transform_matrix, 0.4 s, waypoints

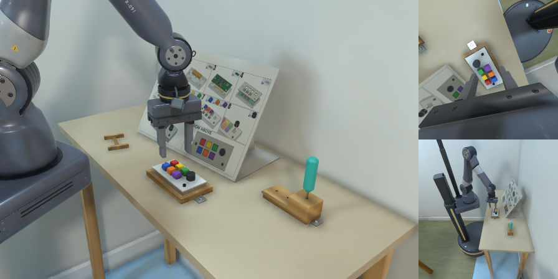R 274 -252 911, 0 0 -100, -79 61 0, 51. Camera -389 -670 1308, 81 40 -43, 45 -89 1
matrix: -0.610 -0.793 -0.002 0.274 -0.793 0.610 0.004 -0.252 -0.002 0.005 -1.000 0.911; gripper: 0.051

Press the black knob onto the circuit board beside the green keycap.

matrix: -0.610 -0.793 -0.006 0.269 -0.793 0.609 0.008 -0.246 -0.003 0.009 -1.000 0.922; gripper: 0.060
